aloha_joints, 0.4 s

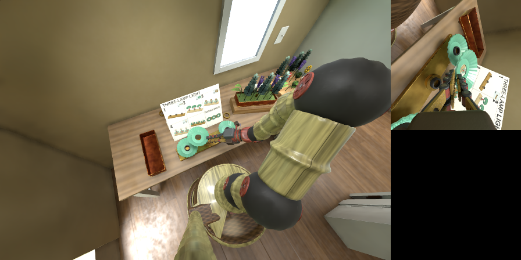R joints 38 -8 42 132 70 54 107, 347 20 170, 36 68 -64, 29 57 77, 4. Torso joints 244. Base. Camera 37 176 897, 47 -10 -88, -21 -98 0
[0.664, -0.140, 0.736, 2.296, 1.214, 0.941, 1.861, 0.03, 0.244, 0.000, 0.000, 0.000]

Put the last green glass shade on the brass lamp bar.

[0.871, -0.097, 0.767, 2.265, 1.229, 0.920, 1.817, 0.00, 0.244, 0.000, 0.000, 0.000]
